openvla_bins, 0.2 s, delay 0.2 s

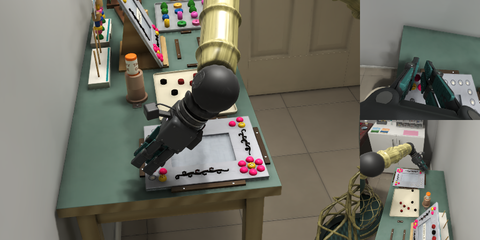R -69 83 973, -58 60 55, 14 -59 80, 15. Camera 1510, -6 -81 -58

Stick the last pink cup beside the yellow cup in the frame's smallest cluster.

128 133 132 128 128 128 30
